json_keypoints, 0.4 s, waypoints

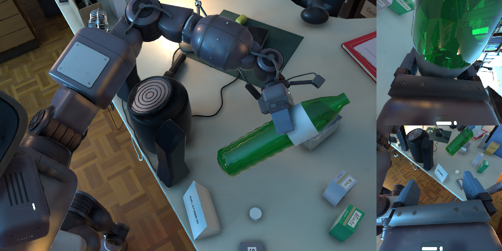R 533 -73 350, 8 95 -30, 97 -1 23, 94. L 778 386 246, 44 -84 -32, -28 -47 84, 78. Camera 714 -82 946, -21 51 -83, 96 26 -8
{"right": {"points": [522.6, -186.6, 386.1, 477.3, -71.8, 336.9, 588.2, -73.3, 363.3]}, "left": {"points": [726.0, 487.4, 284.4, 764.6, 363.6, 287.1, 792.1, 409.3, 204.8]}}

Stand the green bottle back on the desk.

{"right": {"points": [522.6, -186.6, 386.1, 477.2, -71.9, 336.9, 588.1, -73.4, 363.3]}, "left": {"points": [747.7, 430.3, 289.2, 769.0, 303.7, 277.0, 832.0, 354.2, 228.0]}}
